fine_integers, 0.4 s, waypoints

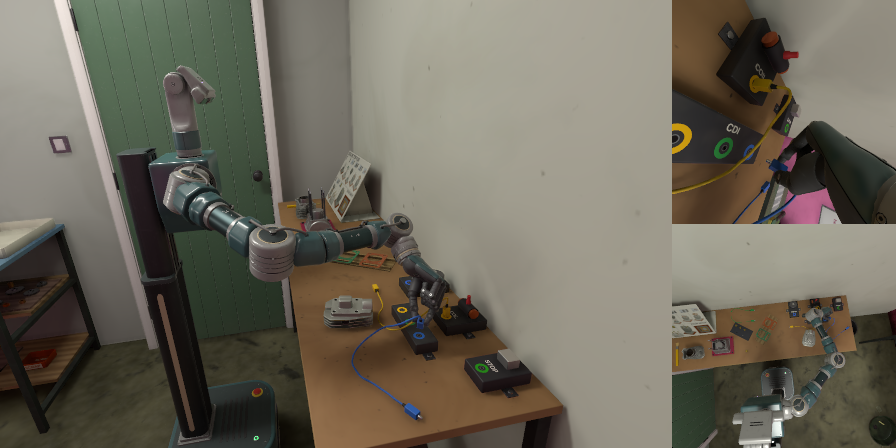R 588 -492 88, -44 -61 -66, 87 -47 -14, 2, tips 11 34 125, 16 59 127, 6 44 65, -10 42 57, -22 41 52. Base. Camera 292 -1148 581, 15 93 -35, 98 -18 -5
58842,-49242,8755,22050,14110,-10924,212,1147,3433,12522,1573,5877,12718,625,4414,6486,-1021,4244,5694,-2203,4144,5171,0,0,0

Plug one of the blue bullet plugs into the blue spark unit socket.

57943,-51732,9267,26966,11067,-8509,0,1554,4552,12236,1775,4531,12307,645,4465,6438,-1032,4244,5686,-2185,4160,5173,-23,12,-1
